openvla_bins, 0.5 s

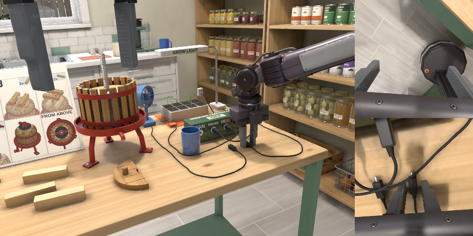R 220 77 889, 6 94 34, 93 -17 32, 24. L -91 -56 304, 6 94 34, 52 -32 79, 110. Camera 399, -5 -94 -34

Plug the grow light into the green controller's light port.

127 127 130 127 128 129 0 128 128 128 128 128 128 255
